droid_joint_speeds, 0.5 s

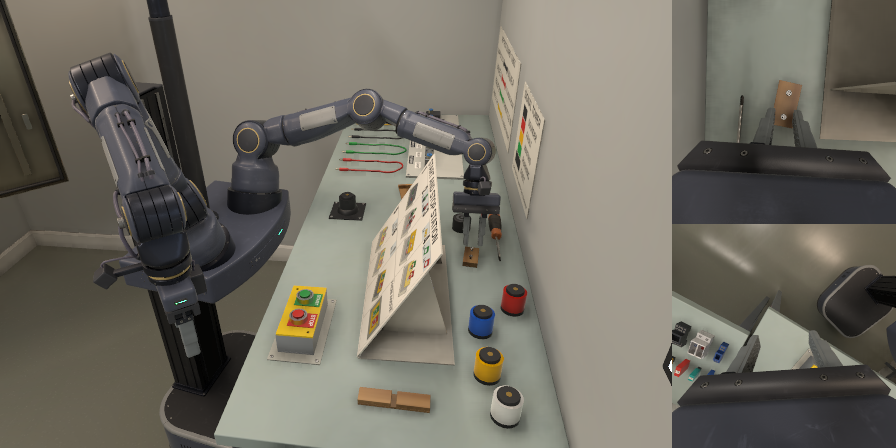R joints 34 5 -11 91 -14 70 -89, 303 -529 201, 0 0 -100, -73 68 0, 67. L joints 2 72 16 34 -15 72 107, 696 107 45, 6 -35 -93, -98 -18 0, 24. Torso joints 519. Base. Camera 757 -1015 769, -31 80 -52, 94 33 -4

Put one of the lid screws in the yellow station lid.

[0.00, 0.00, 0.00, 0.00, 0.00, 0.00, 0.00, 0.39, 0.00, 0.03, -0.01, -0.01, 0.00, -0.03, 0.00, 0.78, 0.000, 0.000, 0.000, 0.000]
